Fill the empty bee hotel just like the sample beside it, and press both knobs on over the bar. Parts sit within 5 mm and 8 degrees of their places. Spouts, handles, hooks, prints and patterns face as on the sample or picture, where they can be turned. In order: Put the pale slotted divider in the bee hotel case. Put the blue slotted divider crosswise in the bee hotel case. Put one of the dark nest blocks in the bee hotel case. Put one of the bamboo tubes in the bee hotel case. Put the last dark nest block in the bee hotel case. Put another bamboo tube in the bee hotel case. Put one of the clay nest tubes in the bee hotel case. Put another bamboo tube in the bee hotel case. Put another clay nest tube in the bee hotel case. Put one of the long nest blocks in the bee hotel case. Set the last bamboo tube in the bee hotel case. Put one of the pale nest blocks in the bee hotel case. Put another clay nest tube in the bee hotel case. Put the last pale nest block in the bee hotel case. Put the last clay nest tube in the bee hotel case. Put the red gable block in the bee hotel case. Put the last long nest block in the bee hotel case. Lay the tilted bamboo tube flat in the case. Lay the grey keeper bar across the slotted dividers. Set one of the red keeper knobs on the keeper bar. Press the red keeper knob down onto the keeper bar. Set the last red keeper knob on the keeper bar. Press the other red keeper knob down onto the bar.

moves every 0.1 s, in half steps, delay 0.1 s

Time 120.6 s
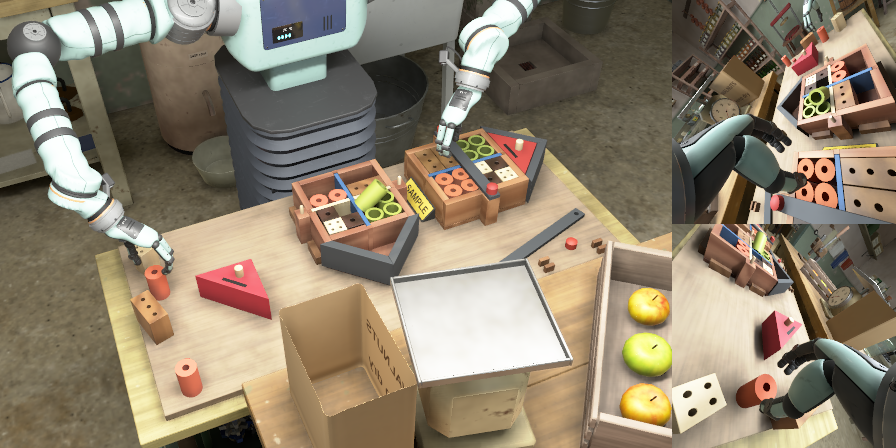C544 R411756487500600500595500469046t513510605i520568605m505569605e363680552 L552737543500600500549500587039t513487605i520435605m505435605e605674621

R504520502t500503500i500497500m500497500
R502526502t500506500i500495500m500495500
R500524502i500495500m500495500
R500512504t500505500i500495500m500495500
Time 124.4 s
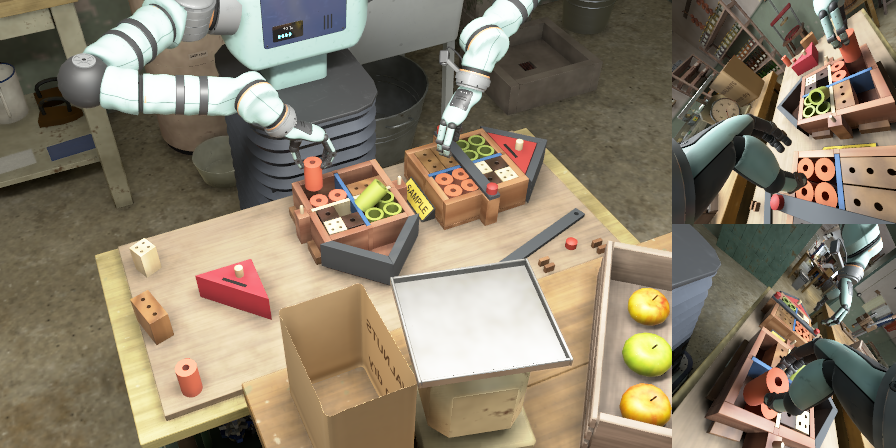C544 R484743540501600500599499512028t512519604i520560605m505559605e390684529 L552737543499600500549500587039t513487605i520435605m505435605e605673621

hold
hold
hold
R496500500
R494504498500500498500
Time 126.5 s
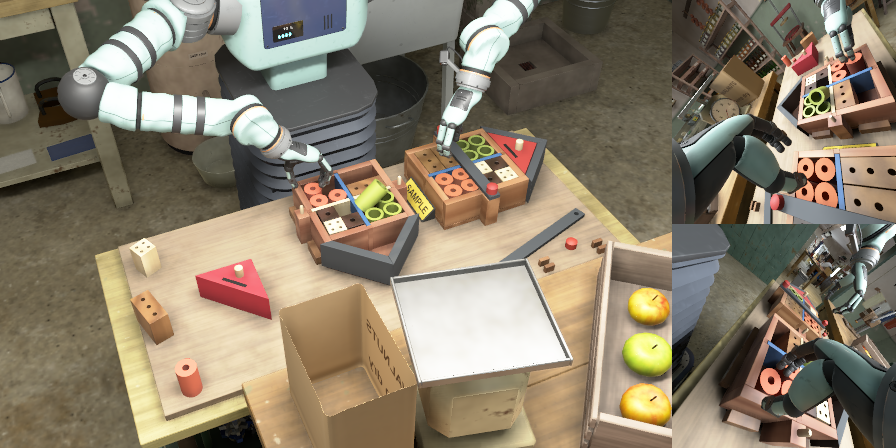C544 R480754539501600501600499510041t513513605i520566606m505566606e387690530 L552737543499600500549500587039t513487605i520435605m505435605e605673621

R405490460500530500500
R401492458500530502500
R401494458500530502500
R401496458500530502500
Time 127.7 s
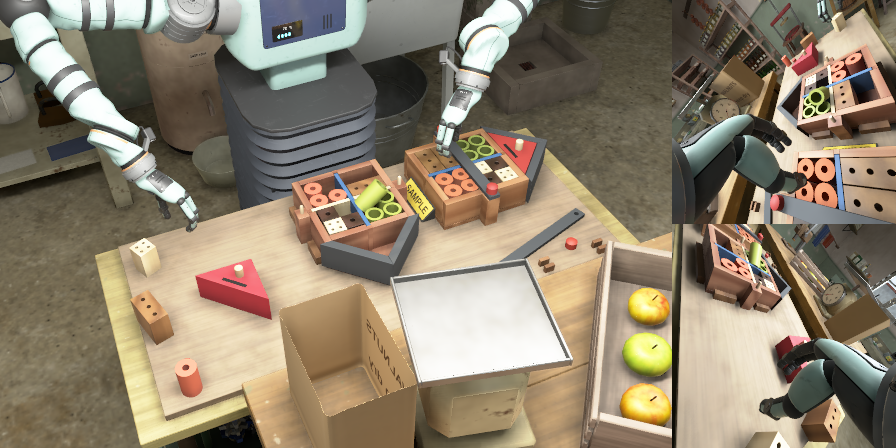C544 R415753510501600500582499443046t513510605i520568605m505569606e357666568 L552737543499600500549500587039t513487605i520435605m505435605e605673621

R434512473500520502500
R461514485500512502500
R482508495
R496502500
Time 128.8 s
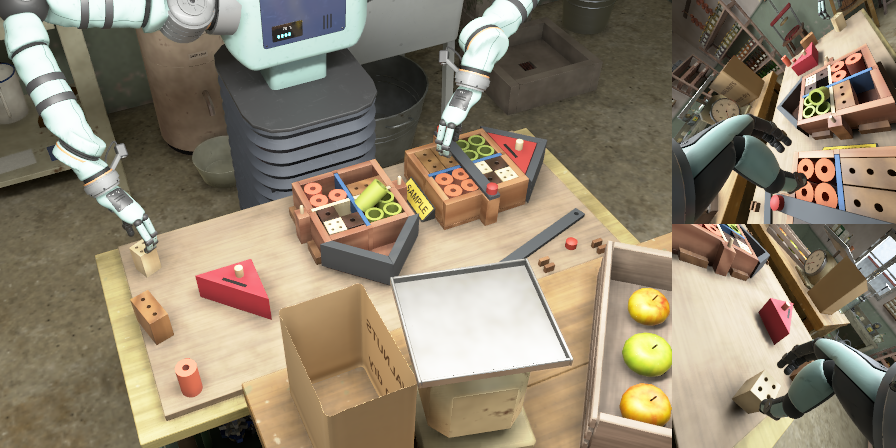C544 R402756504500600501574500433046t513510605i520568605m505569606e357666568 L552737543500600500549500587039t513487605i520435605m505435605e605673621

hold
hold
R502508504498502500500
R502520504t500504500i500497500m500497500
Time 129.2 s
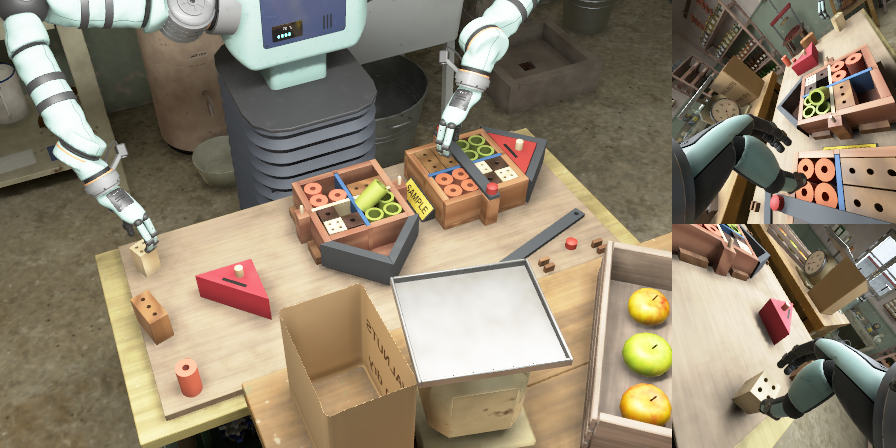C544 R402756504500600500574500432046t513510605i520568605m505569606e357667567 L552737543500600500549500587039t513487605i520435605m505435605e605673621

R500524504t500506500i500495500m500495500
R500522502i500495500m500495500
R500512502t500505500i500494500m500494500
Rt500499500i500494500m500495500
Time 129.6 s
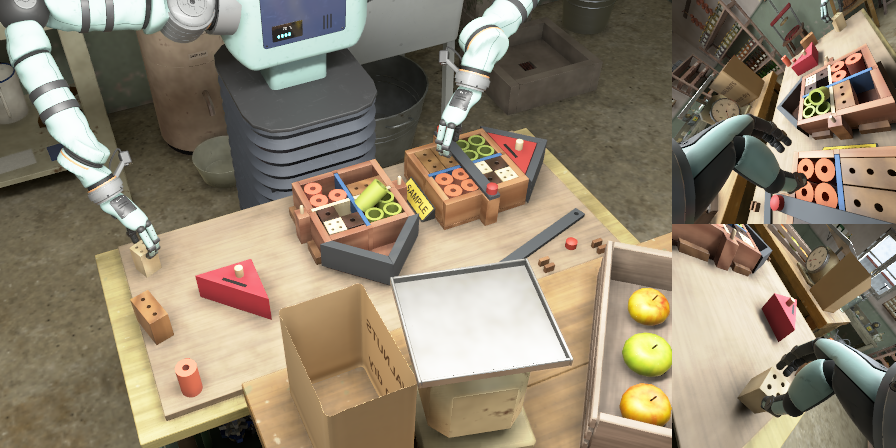C544 R403762504500600500573500432036t513515605i520563606m505564606e357669565 L552737543500600500549500587039t513487605i520435605m505435605e605673621

R500498502i500494500m500494500
Rt500503499i500499499m500499499
Rt501510499i499499499m500499499
Rt501515498i499498499m500498499
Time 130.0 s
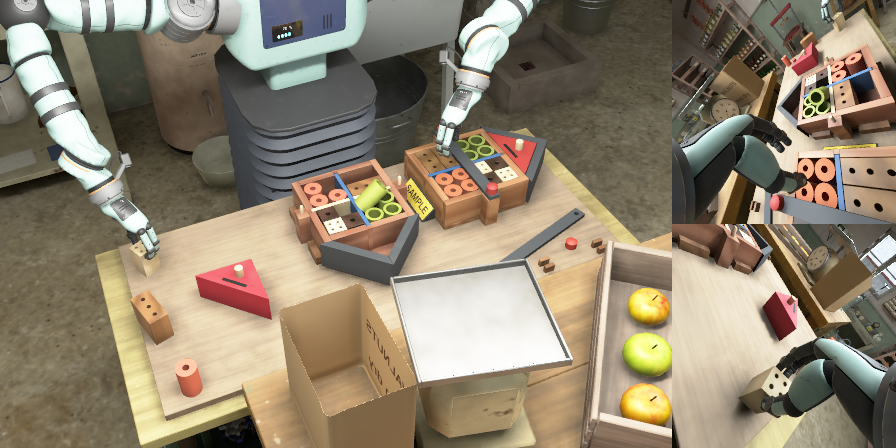C544 R403762504500600500573500432034t513514604i520560605m505560605e357669565 L552737543499600500549500587039t513487605i520435605m505435605e605673621

Rt501513498i499496499m500496499
Ri499494499m500494498
R500494502
R500480502
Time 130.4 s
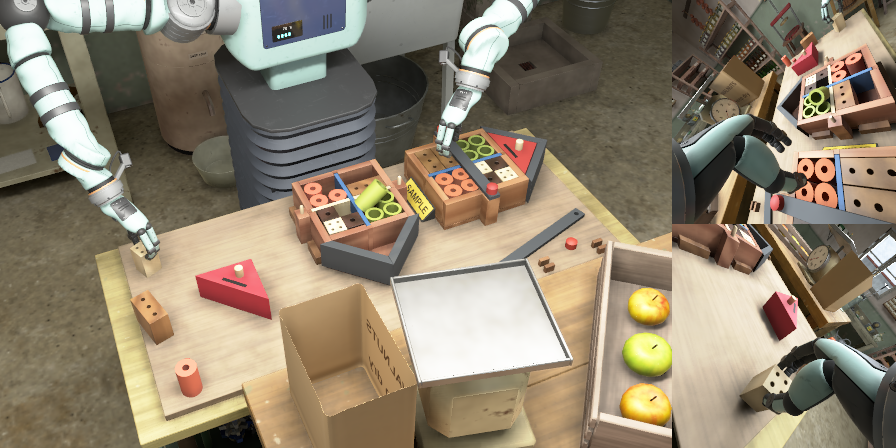C544 R403762504500600500573500432032t513517604i520561605m505561605e357669565 L552737543500600500549500587039t513487605i520435605m505435605e605673621

R504462502500502500500t500511498
R518436505
R535416509502504498500
R559420515504508498500
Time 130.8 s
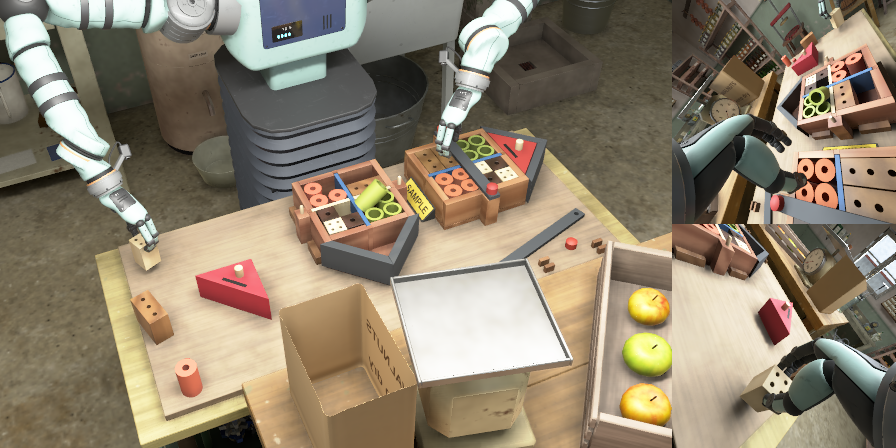C544 R405752504500600500572500431032t513517604i520561605m506561605e357664570 L552737543500600500549500587039t513487605i520435605m505435605e605673621

R579434516504510498500
R593450518504512498500
R601464520506514496500
R603474520506514496500
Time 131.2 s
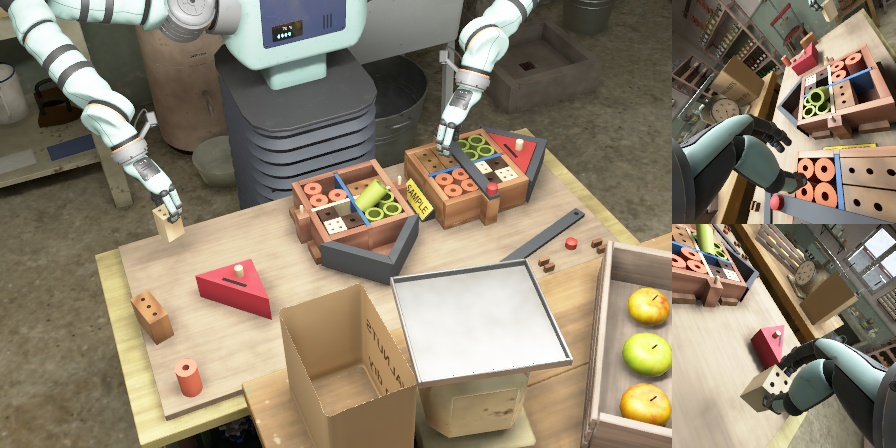C544 R423739508501600503567502426032t513517604i520561605m506561605e358664567 L552737543499600500549500587039t513487605i520435605m505435605e605673621

R603480520504514496500
R605486520504516496500e534542423
R607492523506516498500e547544412
R607496523506514498500
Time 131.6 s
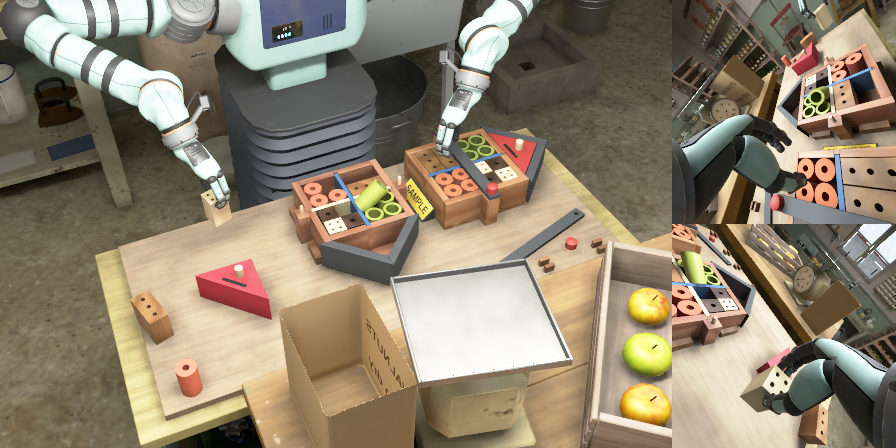C544 R446736512503600507558504419032t513517604i520561605m506561605e365674551 L552737543500600500549500587039t513487605i520435605m505435605e605674621

R607498523506514496500
R605498522506514498500
R603500522504514498500
R603502520504514498500
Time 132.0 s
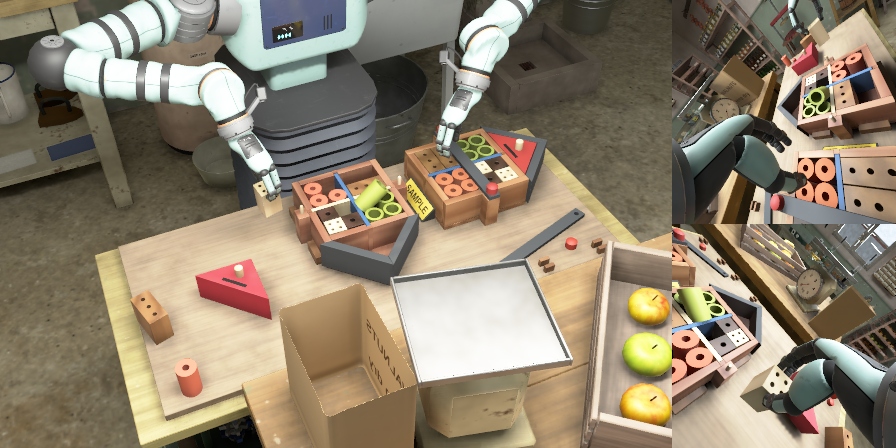C544 R469737516504599511550508414032t513517604i520561605m506561605e384683532 L552737543500600500549500587039t513487605i520435605m505435605e605673621

R605504522506514498500
R601510522506514498500
R593514520504512498500
R565518515502508498500
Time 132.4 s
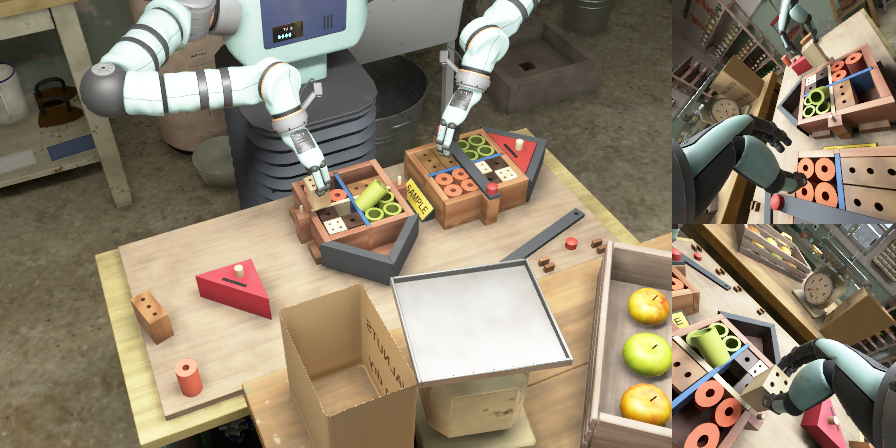C544 R492739521506599515540511409032t513517604i520561605m506561605e409687522 L552737543499600500549500587039t513487605i520435605m505435605e605673621

R535518511502504498500
R512512505
R500504502
hold
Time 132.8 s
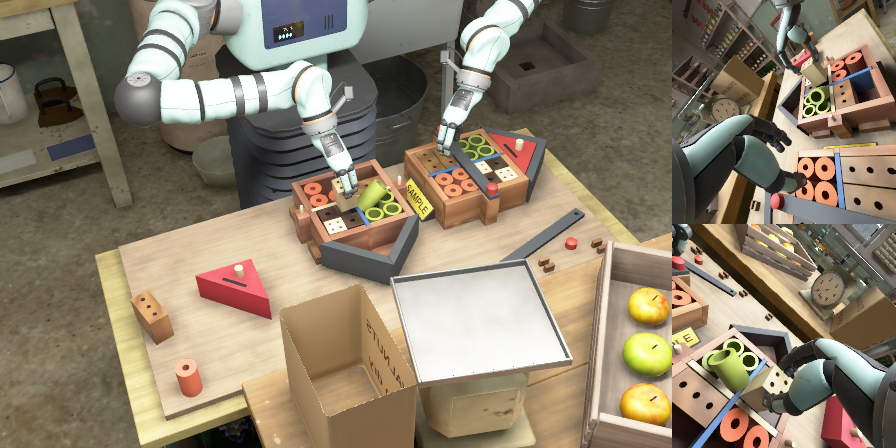C544 R500742522507598516538512408032t513517604i520561605m506561605e414690521 L552737543499600500549500587039t513487605i520435605m505435605e605673621

R498498502500502500500
hold
hold
hold
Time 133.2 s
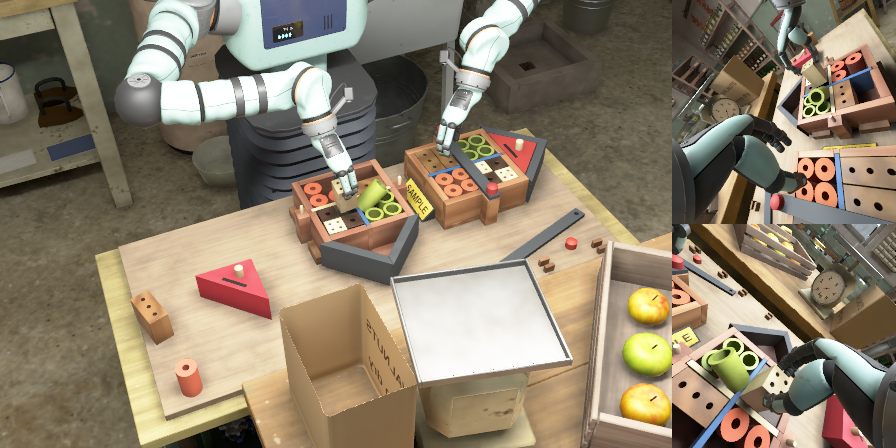C544 R499743522507598516537512408032t513517604i520561605m506561605e414690521 L552737543499600500549500587039t513487605i520435605m505435605e605673621

hold
R496496502
hold
hold
R498498500
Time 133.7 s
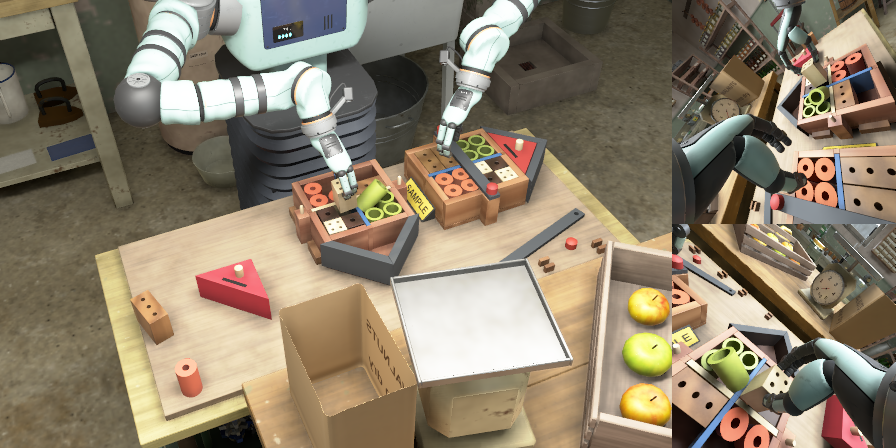C544 R499743522507598516537512408032t513517604i520561605m506561605e414690521 L552737543499600500549500587039t513487605i520435605m505435605e605673621

hold
R498496502
R498498504
R498502504500498498500
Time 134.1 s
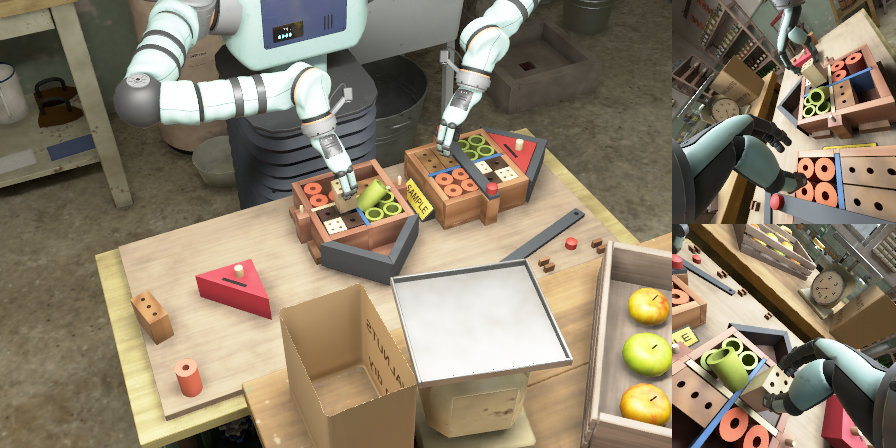C544 R499743522507598516537512408032t513517604i520561605m506561605e414690521 L552737543499600500549500587039t513487605i520435605m505435605e605673621

R498504504
R498504502
R496504498
R495502494
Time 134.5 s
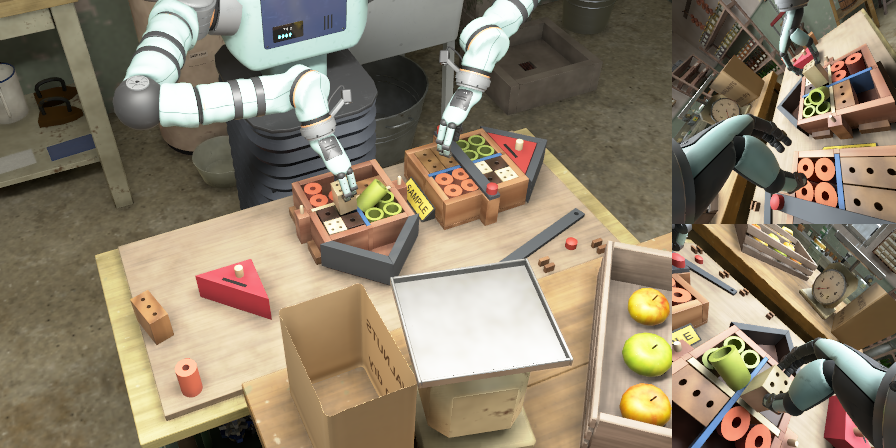C544 R499744522508598516538512408032t513517604i520561605m506561605e413691521 L552737543499600500549500587039t513487605i520435605m505435605e605673621

R496506496498498502500t499511498i501494499m499495499
R500514504490498503500
R503528510483500507500
R505542514479502510500
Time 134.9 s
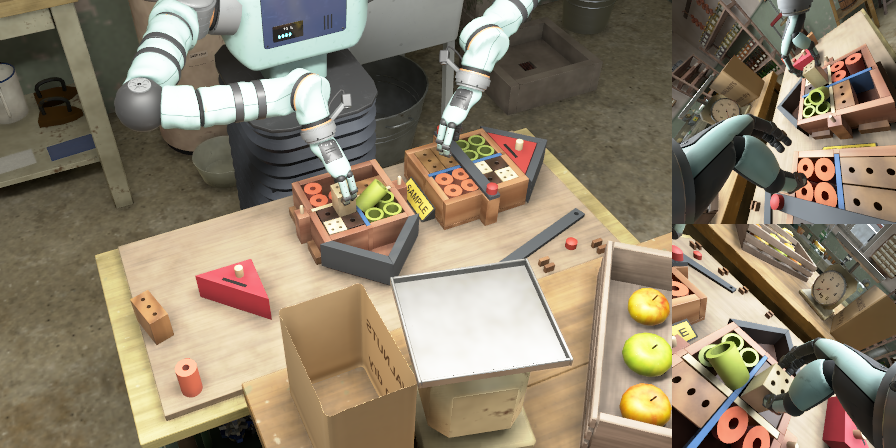C544 R499747522506599511539508408032t512516604i521560605m505561605e414692521 L552737543499600500549500587039t513487605i520435605m505435605e605673621

R505542514481500509500t500506499i499498500m500497499
R501534510t501500500i499500500m500499500
R498522506496500500500t501499500i500501500m500501500
R498508504t501498500i500502500m500501500
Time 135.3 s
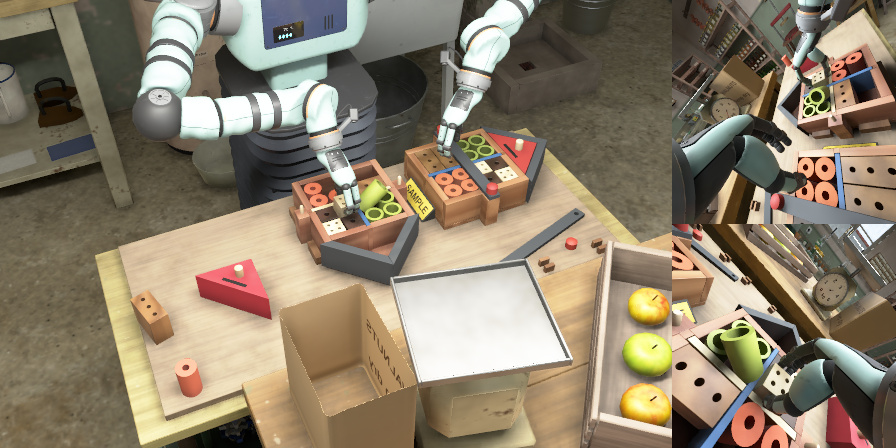C544 R500756523501600501538501408034t512515605i521561605m505561605e420697521 L552737543499600500549500587039t513487605i520435605m505435605e605673621

R498500502500500500500t500498500i500502500m500502500
Rt500498500i500502500m500502500
Rt500499500i500502500m500502500
hold
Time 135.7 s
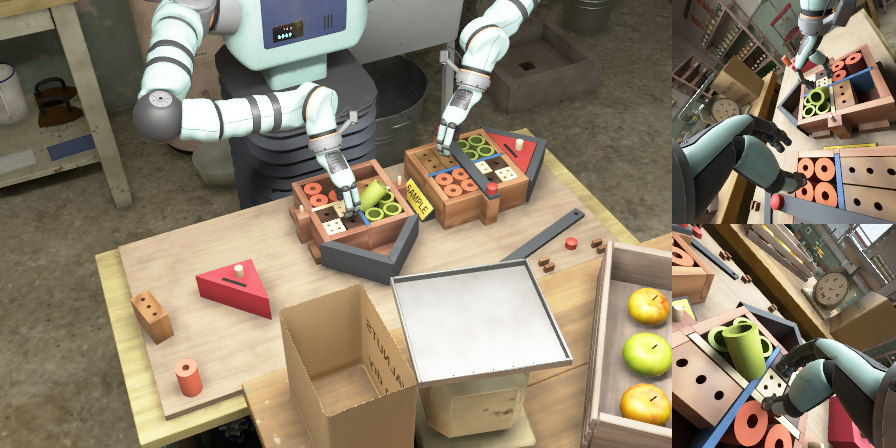C544 R500757523501600501538500407038t512513605i521564605m505564606e420698521 L552737543499600500549500587039t513487605i520435605m505435605e605673621

Ri499501500
R496490500t500497500i499504500m501504500
R491480493
R476476472500504500500
R455480442500508500500
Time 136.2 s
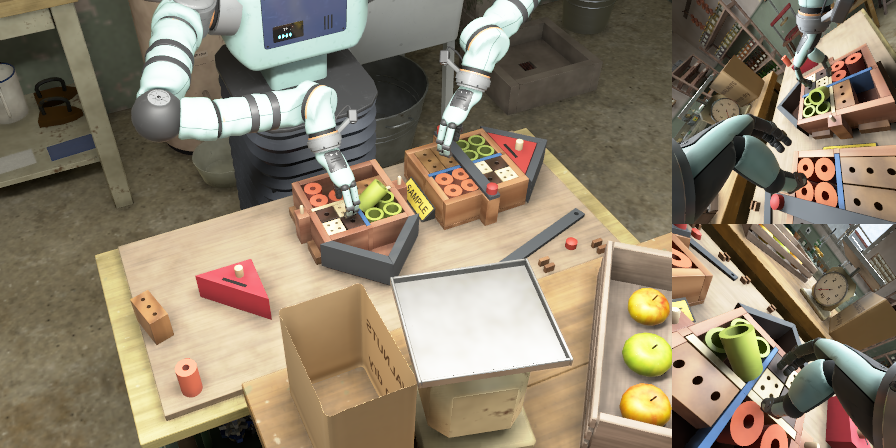C544 R498754522501600501538501407044t512511604i520568605m506568606e417696521 L552737543499600500549500587039t513487605i520435605m505435605e605673621

R440486423500510500500e435478507
R433490416500510500500e435480511
R433494414498510500500e441484513
R433494414498510500500e447490516
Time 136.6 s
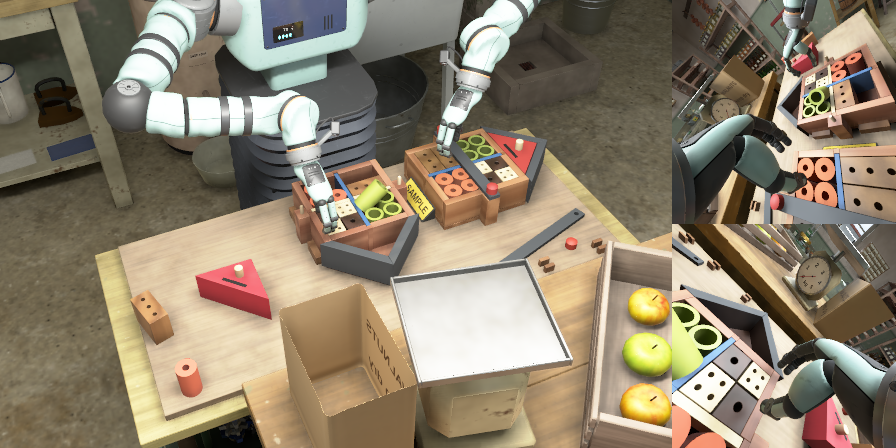C544 R487752507501600501532501405045t512510604i520568605m506568606e406693523 L552737543499600500549500587039t513487605i520435605m505435605e605673621

R435494414500510502500
R435496414500510502500
R435498414498510500500
R433496414498510500500
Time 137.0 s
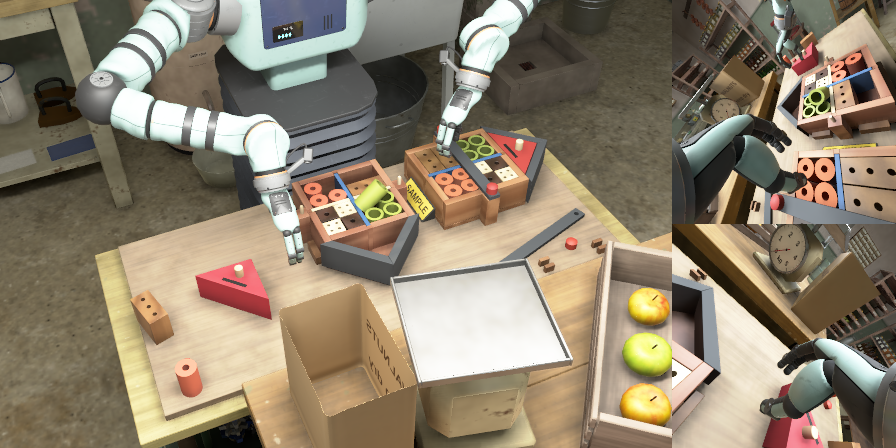C544 R471752485500600501524501403045t512510604i520568605m506568606e394690527 L552737543499600500549500587039t513487605i520435605m505435605e605673621

R433496416498510500500
R435496414498510500500
R435498414498510500500
R435500414498510500500
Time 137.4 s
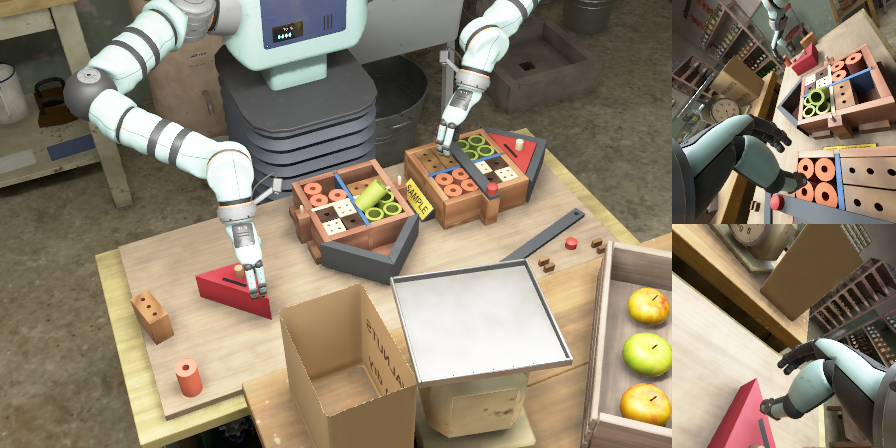C544 R457751466500600501516501401045t512510604i520568605m506568606e391691528 L552737543499600500549500587039t513487605i520435605m505435605e605673621

R435500416498510500500
R435502416498510502500e525508488
R437504417498512502500
R440504417498510500500
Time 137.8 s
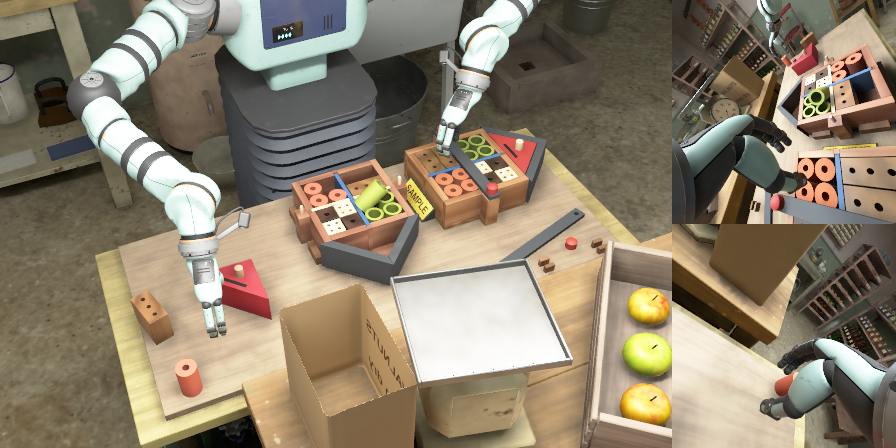C544 R444752449500600501510501400045t512510604i520568605m506568606e393692527 L552737543499600500549500587039t513487605i520435605m505435605e605673621

R449508432498508500500
R465514457498506502500
R484512481
R496506496
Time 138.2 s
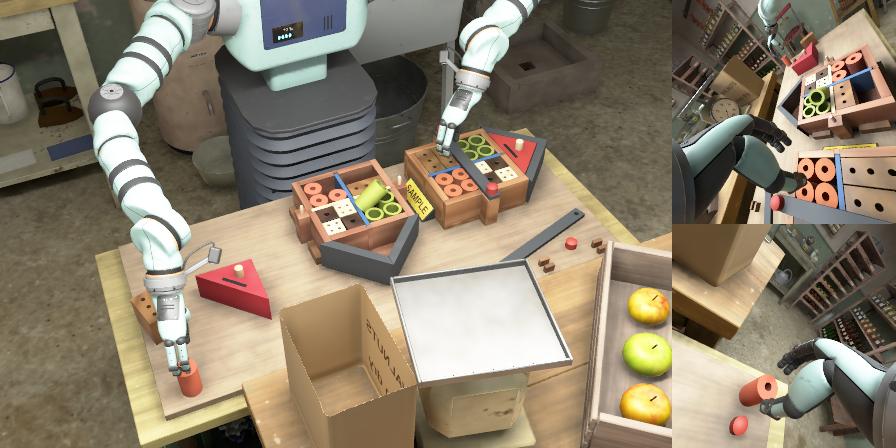C544 R432755434500600500503500400045t512510604i520568605m506568606e403697524 L552737543500600500549500587039t513487605i520435605m505435605e605673621

hold
hold
hold
hold
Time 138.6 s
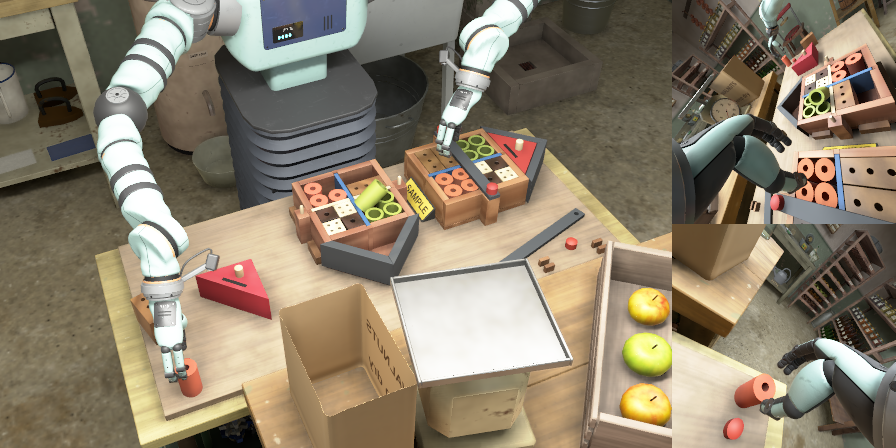C544 R432756433500600500503500400045t512510604i520568605m506568606e403697524 L552737543499600500549500587039t513487605i520435605m505435605e605673621

hold
hold
R504496504
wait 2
R500496504
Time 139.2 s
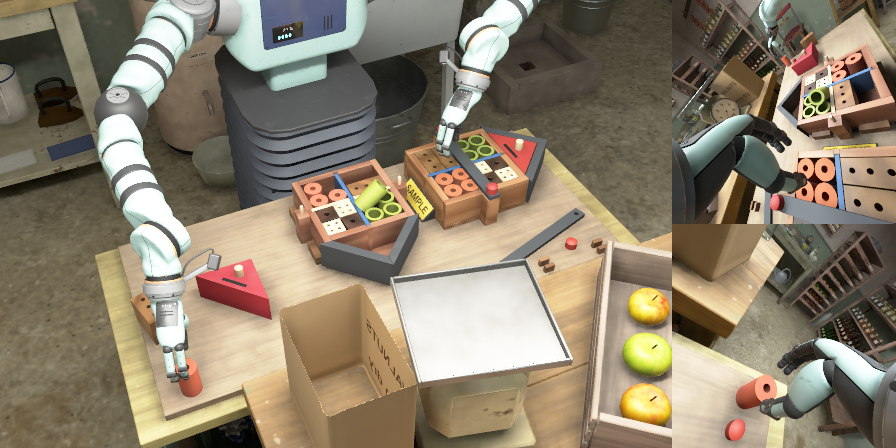C544 R432756433500600500503500400045t512510604i520568605m506568606e403697524 L552737543499600500549500587039t513487605i520435605m505435605e605673621

hold
R500498504
R500508504
R500518504t501504500i500497500m500497500
R500524504t501506500i500495500m500495500
